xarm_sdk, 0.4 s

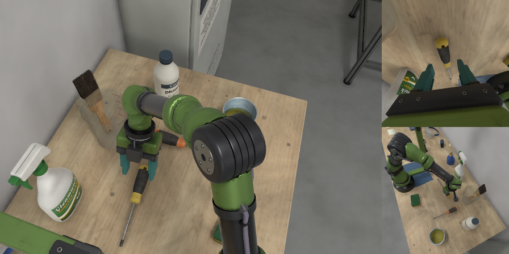R 234 298 980, -30 -2 -95, 8 -100 0, 57. Camera -60 102 1732, 52 13 -85, 30 -95 4
arm.set_servo_cartesian([233.8, 297.6, 979.5, -179.8, 17.6, 4.6])
arm.set_gripper_position(516)

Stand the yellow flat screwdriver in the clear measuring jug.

arm.set_servo_cartesian([234.1, 298.0, 947.2, -179.7, 17.6, 4.7])
